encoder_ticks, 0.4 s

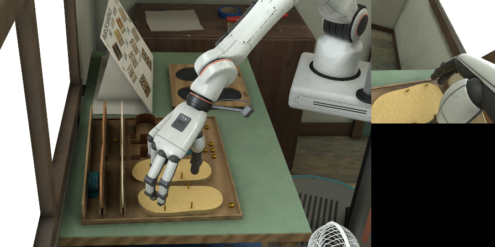R joints -66 49 66 -14 33 -8, 385 744 71, 7 -5 -100, 37 93 -2, 121, tips 21 -5 177, 34 137 178, 8 137 178, -14 57 94, -31 55 85. Torso joints 531. Base. Camera 86 1765 923, 23 -81 -54, -96 -29 4
1295,2602,2803,1884,2428,1958,121,21,-5,177,34,137,178,8,137,178,-14,57,94,-31,55,85,531,0,0,2048

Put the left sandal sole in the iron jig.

1297,2600,2813,1890,2405,1965,121,21,-5,177,34,137,178,8,137,178,-14,58,94,-30,56,85,531,0,0,2048
